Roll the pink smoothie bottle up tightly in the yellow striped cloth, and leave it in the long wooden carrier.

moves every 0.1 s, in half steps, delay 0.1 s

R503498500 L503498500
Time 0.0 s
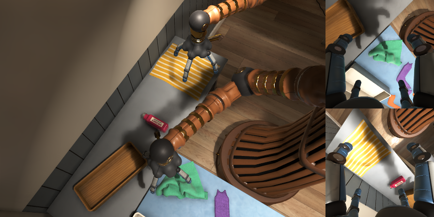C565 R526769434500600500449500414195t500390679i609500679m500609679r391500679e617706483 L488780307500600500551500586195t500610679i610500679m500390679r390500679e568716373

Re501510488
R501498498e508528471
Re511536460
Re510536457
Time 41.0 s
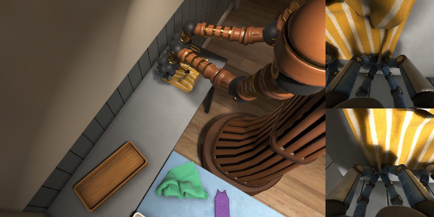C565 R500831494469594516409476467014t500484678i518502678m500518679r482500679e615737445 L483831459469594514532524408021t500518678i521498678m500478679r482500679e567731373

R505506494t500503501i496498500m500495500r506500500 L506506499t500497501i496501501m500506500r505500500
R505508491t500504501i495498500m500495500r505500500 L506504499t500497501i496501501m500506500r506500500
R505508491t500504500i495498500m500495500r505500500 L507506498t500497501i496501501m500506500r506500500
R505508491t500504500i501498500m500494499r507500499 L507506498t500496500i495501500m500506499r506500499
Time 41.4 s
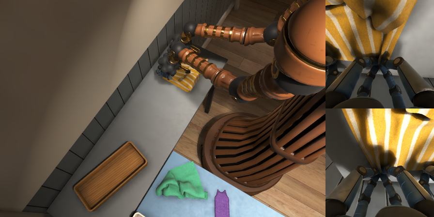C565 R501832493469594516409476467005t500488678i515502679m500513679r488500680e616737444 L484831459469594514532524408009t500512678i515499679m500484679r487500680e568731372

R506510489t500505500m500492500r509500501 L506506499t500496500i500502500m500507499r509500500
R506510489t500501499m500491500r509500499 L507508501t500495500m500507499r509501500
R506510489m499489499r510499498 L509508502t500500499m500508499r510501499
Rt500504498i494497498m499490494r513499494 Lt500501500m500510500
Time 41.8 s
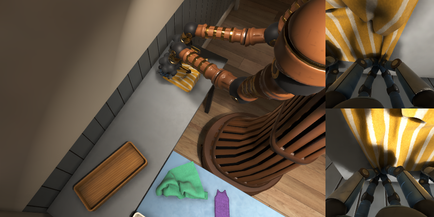C565 R501832492469594516409476467000t500491680i516503679m501511683r488501684e616738444 L485831459469594514532524408003t500509679i514497679m500487681r489499683e568731372

Rt500508496i489498495m498485489r517499491 Lm499511499
Rt500512494i484498492m498480486r523500487 Lt500495498i494502497m499510493r513501494
Rt500512493r523499487 Lt500491496i489502494m499516488r519500490
Ri484497491r522499487 L505506497t500487494i484502491m499520485r525500487
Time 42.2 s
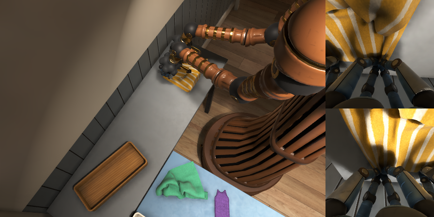C565 R501832492469594516409476467000t500491679i515503679m503510682r491501683e616738444 L485831459468594514532524408001t500510679i515498679m501489684r489500684e568731372

R504504495r522499487 L504502498m499519487
R504494495 L504494498t500489494r524501487
R504482495 L504482498
R504464495 L502468497t500490494i486503493m498517490r521501489
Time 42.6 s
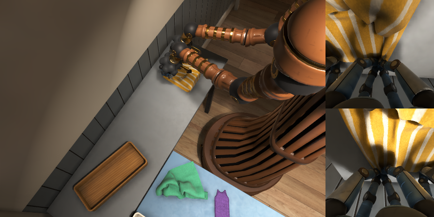C565 R502832492470594516409476467000t500491679i515503679m503510681r492501683e617738443 L485831459469594514532524408000t500508679i514497679m502491681r491499683e568732371

R507458495t500509496i488497494m497484491r517499491 L505462497t500493496i491503496m498512493r516501492
R507462495t500508496i490497495m497486492r515499492 L504466495t500494497i492503496m498511494
R504470495i488497494m497484491r517499491 L504474495t500492496i490503495m499513493r518501492
R501484498t500510495i487497493m497483490r519499490 L501484498t500493496i491502495m499511493r516501492
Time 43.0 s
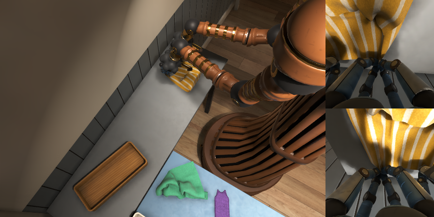C565 R503824491469594516409476467000t500491679i515503679m503510681r491501683e620738441 L486824459469594514532524408000t500509680i515498679m501490681r490499684e570733368

Rt500509495i488497494m497484491r517499491 Li492502496m499510494r516501493
Rt500506496i492497496m497488493r513499493 Lt500493496
hold
hold
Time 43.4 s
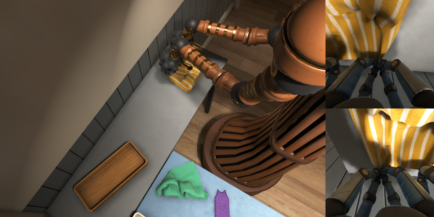C565 R503822491470594516409476467000t500491679i515503679m503510681r491501683e620738441 L486822459469594514532524408000t500509680i515498679m501490680r490499684e570733368

Rt500507497i492498496m497488494
R501496498 L502498497
R504488495 L507490495
R511474493502502501500 L511478493502500501500
R520458488502502504500 L517462488502502504500
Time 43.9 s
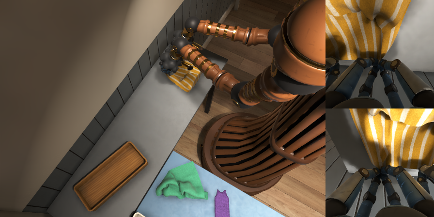C565 R503821491470594516409476467000t500490680i515502679m503510682r491501683e620738441 L487821459469594514532524408000t500509680i515498679m501490680r490499684e570733367

R530446481502500504500t500507496i491498495m497487493r514499493 L524450483503502505500t500492496i490502495m499512494r517501492
R536442477503500505500t500509496i489498495m497485492r516499492 L533448480503502505500t500491495i489502494m499514492r519501491
R540448475503502505500t500510495i488498494m497484491r518499491 L537452478502502504500t500490494i487502493m499515491r521501489
R544454473502502504500t500511494i486498493m497482490r519499490 L540456475502502504500t500489494i486502492m499517490r522501489
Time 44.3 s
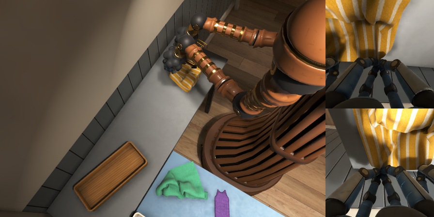C565 R509810488466593517409473468000t500491680i515502679m503510682r491501683e629739435 L492812456466592516530527409000t500509680i515498679m501491680r490499684e571736356

R549458470502502504500t500512493i484498491m497480489r522499489 L547462473502504504500t500488493i484502491m499518489r524501487
R554466466503502505500t500513492i483498490m497478488r523499487 L552468469502504504500m498518489
R558474464505500504500e558492449 L554474466502502504500
R561480464505500504500 L557482466502502504500
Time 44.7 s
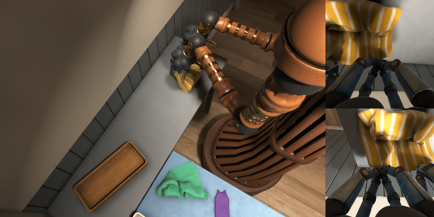C565 R519800481463591520410470469000t500491680i515502679m503510682r491501683e641739426 L502803450463591519527530408000t500509679i514498679m502491680r490499684e569739341

R562488462503502505500 L560490466503504505500
R564498461502502507500t500513493 L560498466502504507500e471496434
R564506464504502508500t500511494i485498492m497481490r521499489 L560504466502504507500
R559516467505502507500i486498492m497482490r519499490 L553514471504504508500
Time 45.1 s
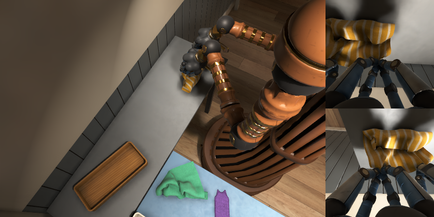C565 R531797475460589522411468468000t500491680i515502679m503509682r491501683e656735414 L513800444459589522524533409000t500509679i514498679m502491680r490499684e564739325

R553524471505502507500t500510495i488498494m497484492r518499492 L545522475505504507500t500491495i488502494m498514492r520501490
R543530475505502507500t500507496i491498496m497488494r514499494 L535524482502504504500t500494497i492502496m498510495r515501493
R533532480503502505500 L527526485500502503500
R528538487502502507500t500508496i490498495m497487493r515499493 L523532487502502504500
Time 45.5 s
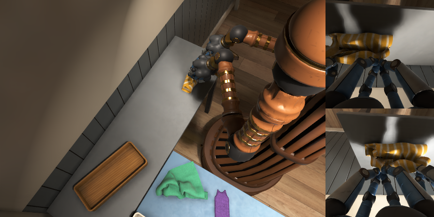C565 R544802467455586526412464468000t500491680i515502680m503509682r490501684e669729405 L524804437455585525519537409000t500509680i515498679m501491680r490499684e559737316

R525544487502502507500t500508496i491498495m497488494 L523538487503504505500
R521548489503502505500t500509495i490498494m497486493r517500492 L520542490503504505500
R516544492505502507500t500508496i491498495m497488494r515500493 L513540493503504505500i492502496m499510494
R523530487t500500498i498498497m497496496r506499496 L520526488502502504500t500500498i498502497m499502496r507500496
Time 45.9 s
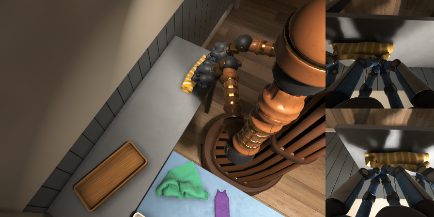C565 R549812465452583528413461469000t500490680i515502680m503509682r490501684e674727402 L529812435452583528515539409000t500510680i515498679m501491680r490500684e558737313

R533512480t500483500i514498499m497516499r486499499 L533510480t500518502i514502500m499482501r486500500e502498484
R537506478t500470500i527498500m497532498r470500499 L537504478t500529500i527502500m499468499r471500498e506498482
R537508478t500472500i528499500m498532499r467500497 L537508478t500530500i528501501r468500498e501498486
R530510481t500479499m500526499r469500499 L530510481t500521498i520500500m499476499r470500498
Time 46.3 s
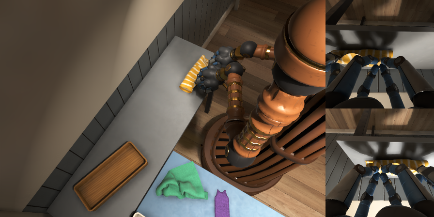C565 R556816461451582530414460469022t500476680i525500678m500519680r484500683e679724398 L535816432451582529514541410025t500524681i524500679m501479680r484500683e559737310

R522512484r485500497 L524512486r484500497
R513508493 L513510493
hold
Rr499500499
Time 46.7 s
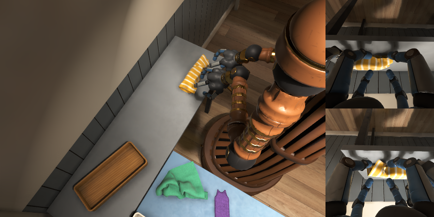C565 R560818458451582530414460469067t500456679i544500678m500543679r456500680e682721396 L540819429451582529514540410068t500544679i544500679m500457679r457500680e558736309

L500498500
hold
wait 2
L502500501
hold
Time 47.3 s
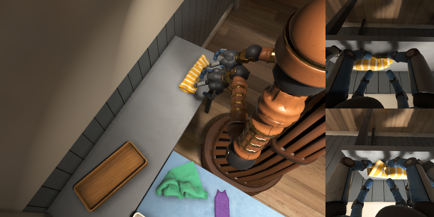C565 R561819458451582530414460469069t500455679i545500679m500544679r455500679e682721396 L540819429451582529514540410070t500545679i544500679m500455679r455500679e558736309

hold
hold
R503486502e502498494 L500482500t500504500i505500500m500496500r495500500
R507472508e508494496 L500464500t500508500i509500500m500492500r491500500
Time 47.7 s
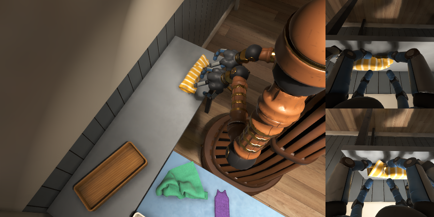C565 R561818458451582530414460469069t500455679i545500679m500544679r455500679e682721396 L540818429451582529514540409070t500545679i544500679m500455679r455500679e559736309

R509458517498500499500e512494504 L498454506498500496500m500492500r492500500
R511450531497500495500 L496452515496500492500t500505500
R515458552493500487500 L491464528491500485500
R517470572489500481500 L485482542486500479500
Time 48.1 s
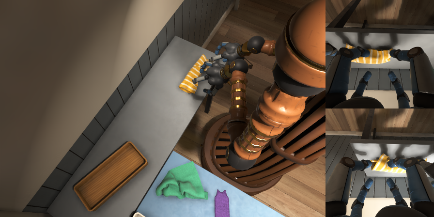C565 R563809464454584528413462470069t500455679i545500679m500545679r455500679e684720397 L539809431455585527515538409086t500553679i553500679m500447679r447500679e559736309

R516480584486500476500 L482494549483500474500
R515486591484500472500 L481498554481500470500
R517486592482500471500 L480498555481500470500
R518486590482500471500 L481496554482498471500
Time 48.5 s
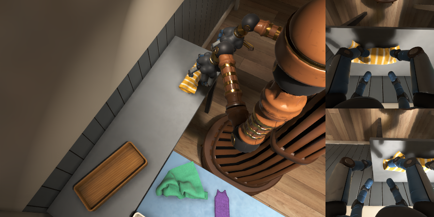C565 R567805482469593518407475473069t500455679i545500679m500545679r455500679e676728408 L536808442474595515521521405087t500553679i553500679m500447679r447500679e566739325

R517488585484500472500 L482496549482498471500
R515488578485500473500 L483498545484500472500
R511490557489500479500 L488498534489500479500
R508492535493502487500 L491496521493500487500
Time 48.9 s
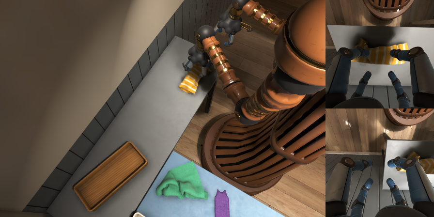C565 R571803500488599507404490475069t500455679i545500679m500545679r455500679e657736422 L532808453496600502524503403087t500553679i553500679m500447679r447500679e572737351

R505494514498502493500 L497496508
hold
hold
R501498498
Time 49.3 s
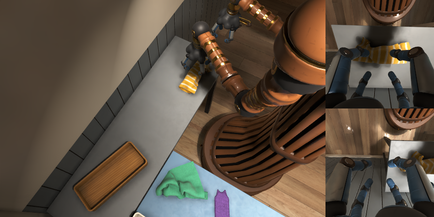C565 R572802503492600504403493476069t500455679i545500679m500545679r455500679e651738426 L532808455500600500524500403087t500553679i553500679m500447679r447500679e573736359

hold
hold
R500500500
R500500500
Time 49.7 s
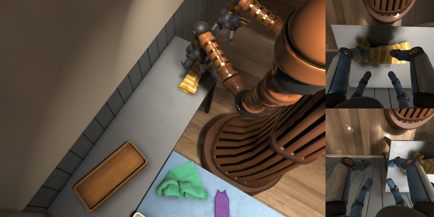C565 R572802503492600504403494476069t500455679i545500679m500545679r455500679e651738426 L532808455500600500524500403087t500553679i553500679m500447679r447500679e573736359

L501498496
hold
hold
hold
L498512499500502500500
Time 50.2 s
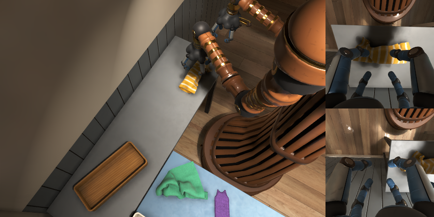C565 R572802504492600505403494476069t500455679i545500679m500545679r455500679e651738426 L532808455500600500524500403087t500553679i553500679m500447679r447500679e573736359

L497526500500504500500
L496542499500504500500
L494552501500504500500
L498550499
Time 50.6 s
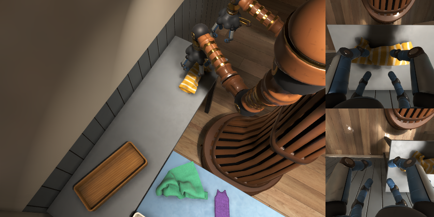C565 R572802504492600505403494476069t500455679i545500679m500545679r455500679e651738426 L531814455500600499522499402087t500553679i553500679m500447679r447500679e572735360

L501540498
L500534497
L501530496e505498507
L501528496
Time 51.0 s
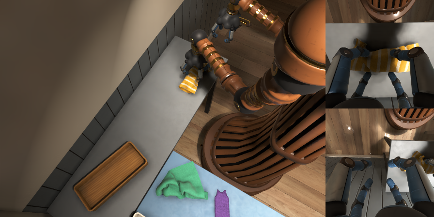C565 R572802504492600505403494476069t500455679i545500679m500545679r455500679e651738426 L531823456500600499521499402087t500553679i553500679m500447679r447500679e572735362

L502524497t500497500i498500500m500503500r503500500
L502512497502500501500t500492500i492500500m500508500r509500500
L505502497t500488500i488500500m500512500r513500500
L504498495t500489500i488500500m500511500
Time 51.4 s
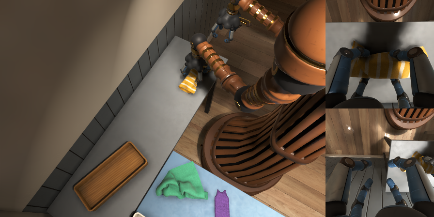C565 R572802504492600504403494476069t500455679i545500679m500545679r455500679e651738426 L531829455500600500521499402082t500550679i551500679m500449679r449500679e573734363

Lt500496499i495500499m500506499r507501498
Lt500490497i488499496m502514496r515502495
Lt500486495i482498493m502520493r521503492
Lr520503493
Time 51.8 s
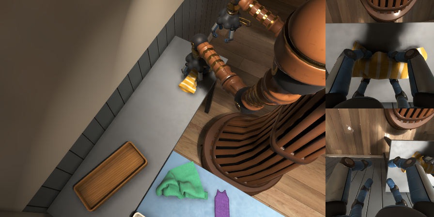C565 R572802504492600505403494476069t500455679i545500679m500545679r455500679e651738426 L531829455500600500521500402071t500545679i545502679m498454679r454497680e573735362

Li484497495m504517494
Lm505515495
hold
hold
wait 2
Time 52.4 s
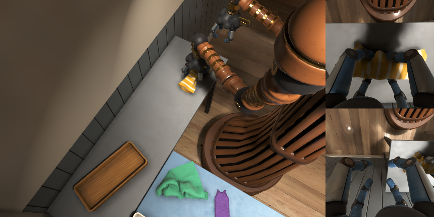C565 R572802504492600504403494476069t500455679i545500679m500545679r455500679e651738426 L531829455500600500521500402065t500543679i541506678m495459678r457493679e573735362

L501496496
hold
hold
L501496498
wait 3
L501494498
L501480498
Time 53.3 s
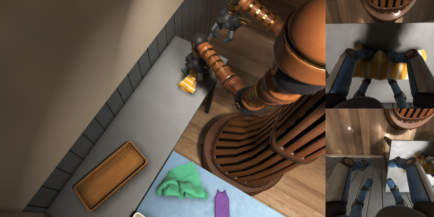C565 R572802504492600504403494476069t500455679i545500679m500545679r455500679e651738426 L531829455500600500521500402064t500543679i541506678m495459678r458492678e573735362

L500460497
L500432497
L501412496
L496406489
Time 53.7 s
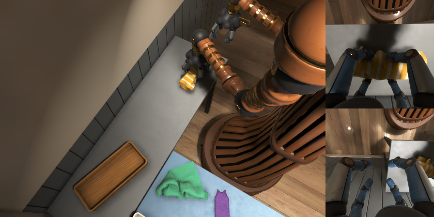C565 R572802504492600504403494476069t500455679i545500679m500545679r455500679e651738426 L531818455500600500521500402064t500542679i541507678m494459678r458492678e573735360

L485414480498502499500
L468442460498504499500
L451472439
L438488423500504500500
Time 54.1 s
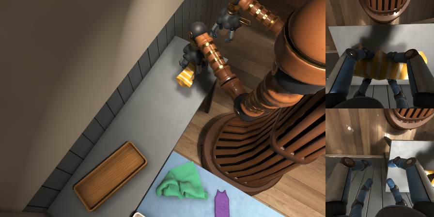C565 R572803504492600504403494476069t500455679i545500679m500545679r455500679e651738426 L526803449500600500519500402063t500542679i541507678m494459678r458492678e571736355

L436494417500506500500
L434498415
L433498417499504502500
L433498417499506502500m506514495
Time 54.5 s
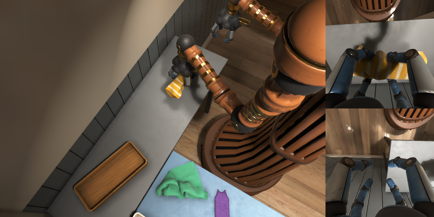C565 R572802503492600505403494476069t500455679i545500679m500545679r455500679e651738426 L511802431500600501516501401063t500542679i541507678m494459678r458492678e568738344

L433498417
L434496418500504500500
L436496417500506500500
L434496415499504502500
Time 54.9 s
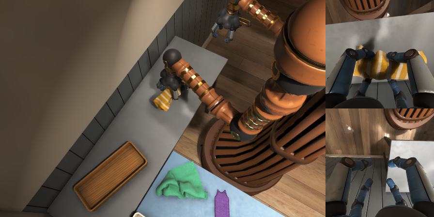C565 R572802504492600504403494476069t500455679i545500679m500545679r455500679e651738426 L496802413500600501512501401063t500542679i541507678m494459678r458492678e566739336

L434498415499504502500
L434496418499504502500
L436496419499504502500
L436496419499504502500
